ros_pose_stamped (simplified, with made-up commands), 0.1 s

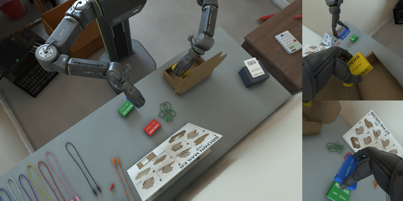R 547 -225 918, 5 1 -100, 97 26 5, 81, tips 13 -7 104, 18 87 104, 3 87 105, -10 87 102, -23 80 90. L 548 61 919, 0 -6 -100, -6 100 -6, 50, tips 13 -8 104, 17 -71 105, 3 -71 105, -11 -71 102, -23 -68 92. Base. Camera 894 -389 1939, -27 20 -94, 57 82 1
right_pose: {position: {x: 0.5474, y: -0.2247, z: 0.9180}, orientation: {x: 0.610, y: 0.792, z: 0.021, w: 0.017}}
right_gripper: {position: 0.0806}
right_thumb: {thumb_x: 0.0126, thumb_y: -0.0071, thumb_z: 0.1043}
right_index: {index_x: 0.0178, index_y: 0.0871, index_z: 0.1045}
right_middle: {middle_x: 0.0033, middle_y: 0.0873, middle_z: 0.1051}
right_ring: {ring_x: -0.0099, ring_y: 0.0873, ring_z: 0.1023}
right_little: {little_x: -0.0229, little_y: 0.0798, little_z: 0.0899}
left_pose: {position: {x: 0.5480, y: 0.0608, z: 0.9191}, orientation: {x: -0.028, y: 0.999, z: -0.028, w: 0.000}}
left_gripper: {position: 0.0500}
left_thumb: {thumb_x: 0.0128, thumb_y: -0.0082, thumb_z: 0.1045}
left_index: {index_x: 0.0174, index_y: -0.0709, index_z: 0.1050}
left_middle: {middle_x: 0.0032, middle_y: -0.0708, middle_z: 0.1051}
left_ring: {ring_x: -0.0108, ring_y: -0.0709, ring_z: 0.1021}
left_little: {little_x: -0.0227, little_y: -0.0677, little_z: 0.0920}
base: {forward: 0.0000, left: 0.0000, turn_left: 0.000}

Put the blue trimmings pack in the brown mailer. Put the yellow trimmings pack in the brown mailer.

right_pose: {position: {x: 0.5473, y: -0.2254, z: 0.9181}, orientation: {x: 0.610, y: 0.792, z: 0.021, w: 0.017}}
right_gripper: {position: 0.0663}
right_thumb: {thumb_x: 0.0128, thumb_y: 0.0108, thumb_z: 0.1070}
right_index: {index_x: 0.0176, index_y: 0.0774, index_z: 0.1066}
right_middle: {middle_x: 0.0033, middle_y: 0.0832, middle_z: 0.1054}
right_ring: {ring_x: -0.0094, ring_y: 0.0834, ring_z: 0.1032}
right_little: {little_x: -0.0232, little_y: 0.0809, little_z: 0.0889}
left_pose: {position: {x: 0.5479, y: 0.0602, z: 0.9194}, orientation: {x: -0.028, y: 0.999, z: -0.027, w: 0.001}}
left_gripper: {position: 0.0356}
left_thumb: {thumb_x: 0.0132, thumb_y: -0.0229, thumb_z: 0.1030}
left_index: {index_x: 0.0174, index_y: -0.0636, index_z: 0.1046}
left_middle: {middle_x: 0.0034, middle_y: -0.0657, middle_z: 0.1045}
left_ring: {ring_x: -0.0105, ring_y: -0.0684, ring_z: 0.1019}
left_little: {little_x: -0.0228, little_y: -0.0680, little_z: 0.0920}
base: {forward: -0.0032, left: 0.0480, turn_left: -0.004}
